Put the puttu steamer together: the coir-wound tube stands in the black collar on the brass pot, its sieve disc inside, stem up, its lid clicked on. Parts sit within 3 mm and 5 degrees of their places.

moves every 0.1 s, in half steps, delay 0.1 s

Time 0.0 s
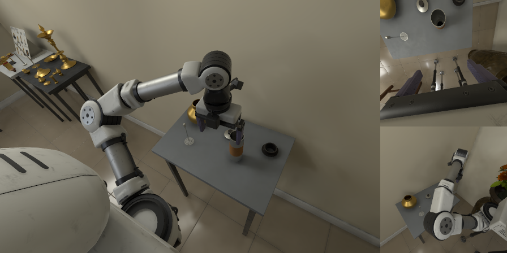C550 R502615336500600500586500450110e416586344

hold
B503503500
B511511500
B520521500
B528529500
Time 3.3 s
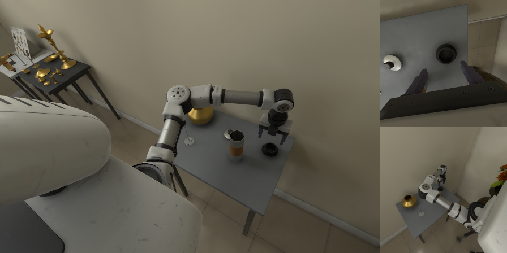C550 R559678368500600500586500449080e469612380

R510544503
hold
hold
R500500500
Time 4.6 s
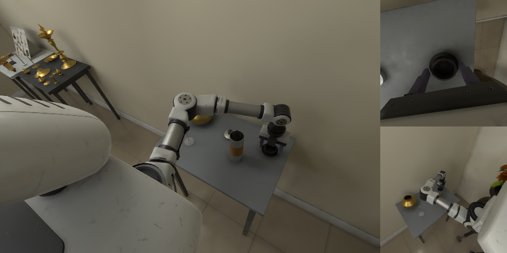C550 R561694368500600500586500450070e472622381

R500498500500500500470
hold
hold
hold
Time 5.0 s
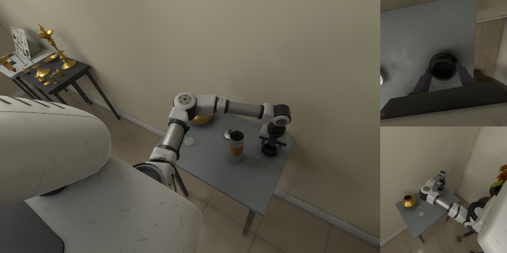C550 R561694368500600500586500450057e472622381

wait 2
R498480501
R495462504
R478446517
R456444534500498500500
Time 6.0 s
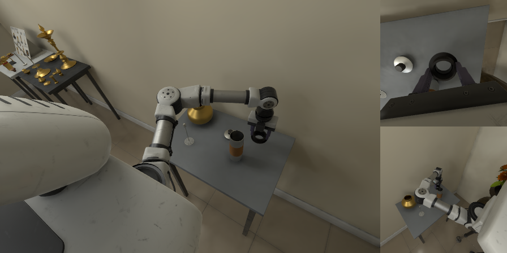C550 R547678379500600500588500452057e459614382

R416454568501488502500
R415458566498486501500
R414460569498486501500
R411464569500486500500
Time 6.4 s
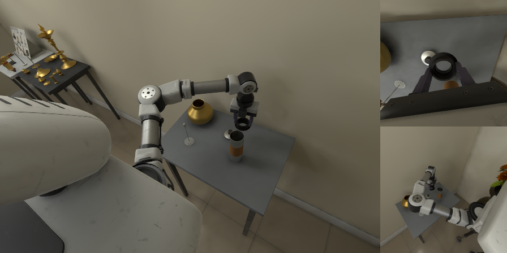C550 R531669393500600500592500460057e442609382

R411468569500484500500
R413470570500484500500
R413472570501484502500
R410474570501486502500
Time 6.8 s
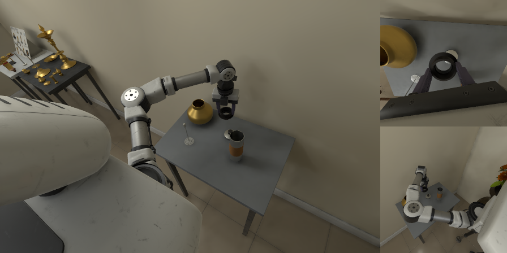C550 R513662407500600500595500470057e428606379

R410476570500486500500
R410478570500488500500
R411482571500490500500
R413484570500492500500
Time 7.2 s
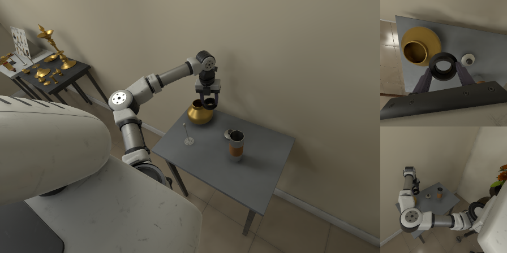C550 R495658421500600500598500479057e417605375

R422488560500494500500
R440490546
R467494526
R487498510
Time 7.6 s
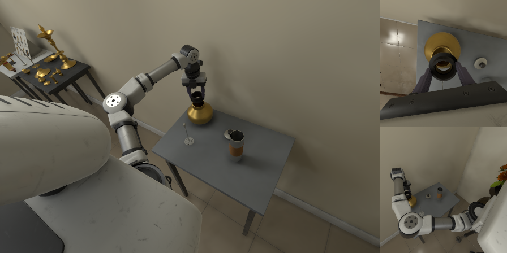C550 R481655433501600500598499482057e412606373

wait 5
R502500499
hold
hold
hold
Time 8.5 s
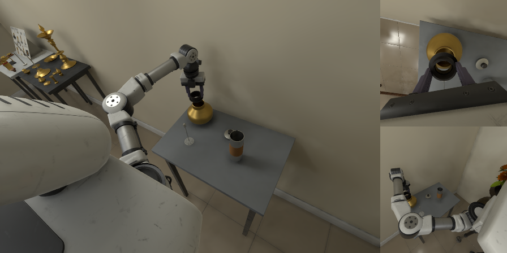C550 R480655433500600500598500482057e412606373

R505512504
R511526507
R509538505
R504542502
R500538500
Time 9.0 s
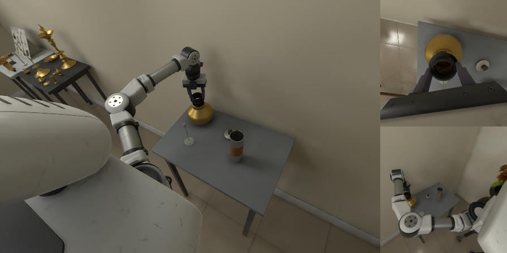C550 R482660434500600500598500482057e413608374

R500530500
R500518500
R500510500501500502513
R500504500
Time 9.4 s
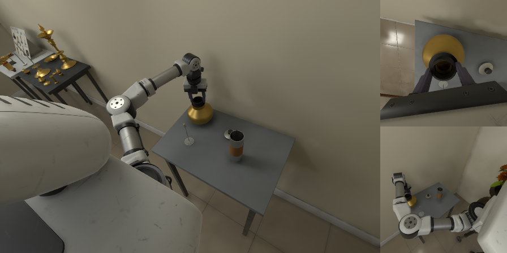C550 R482666434500600500598500482057e412611375

R500502500500500500500
hold
hold
hold
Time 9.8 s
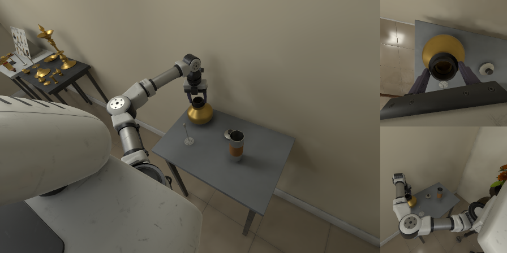C550 R482667434500600500598500482070e412611375

R500472500
R503450498500500500510
R509448485
R518466468
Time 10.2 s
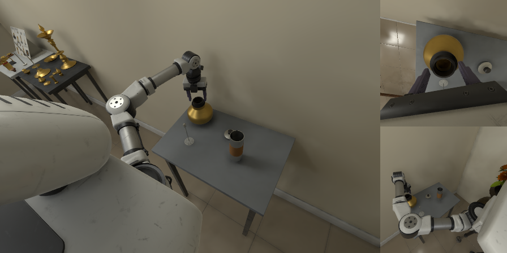C550 R482662434500600500598500482070e413609374

R532476443
R547480421
R555482404
R557484400
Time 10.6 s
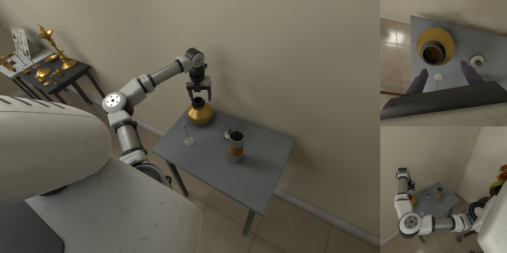C550 R488656423500600501598500482080e412605373

R557486400e509474495
R559488399
R559488399
R559490399
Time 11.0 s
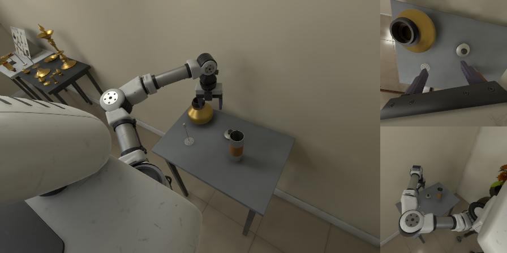C550 R499653403500600501598500482080e414600372

R560490401
R558492402
R559492399e547506519
R555494402e554512521
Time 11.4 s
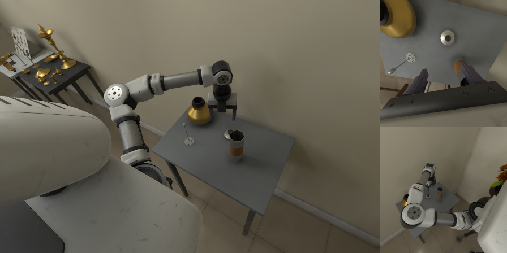C550 R510651383500600501598500482080e420596373

R549496416e551504516
R538498435
R522500463
hold
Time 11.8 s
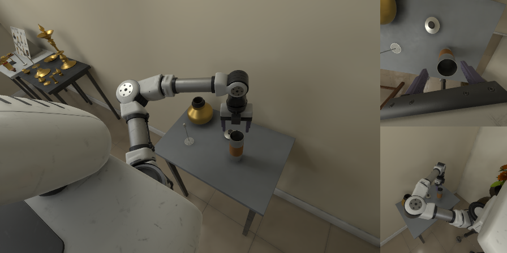C550 R520650365500600501598500482080e430596376

R500500500
hold
R500500500
R499518498500500500491
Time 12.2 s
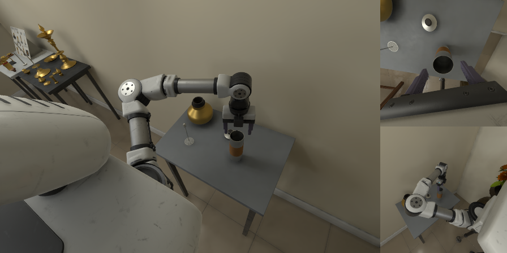C550 R521650364500600500598500482080e431596376

R498550497
R496570495
R498568497
R500546500
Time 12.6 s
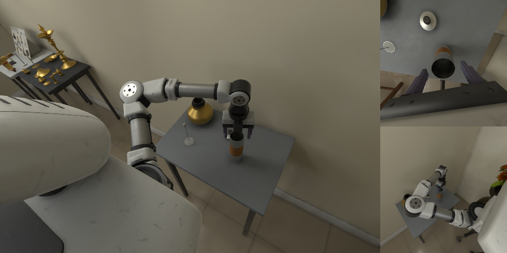C550 R521658363500600500598500482076e431599378

R500522500
hold
hold
R500498500500500500470
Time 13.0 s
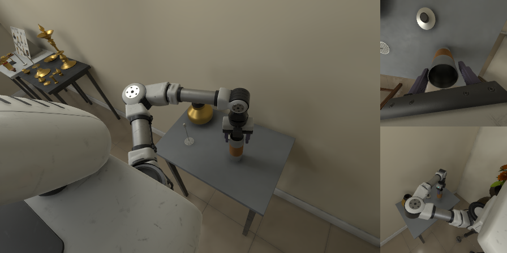C550 R521664363500600500598500482071e431602379

hold
hold
hold
hold
hold
